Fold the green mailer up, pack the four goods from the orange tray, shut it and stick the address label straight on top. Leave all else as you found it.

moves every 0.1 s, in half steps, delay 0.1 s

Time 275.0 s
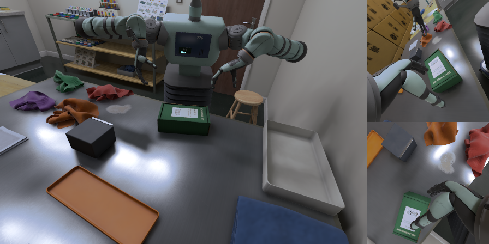C537 R467579432567549445448584512079t512494604i518585605m503585606e387548486 L544581422500600500599500514079t513507604i518415605m503414605e626553463

hold
hold
hold
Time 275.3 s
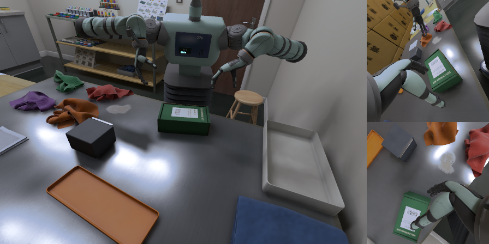C537 R467579432567549445448584512079t512494604i518585605m503585606e387548486 L544581422500600500599500514079t513507604i518415605m503414605e626553463

done
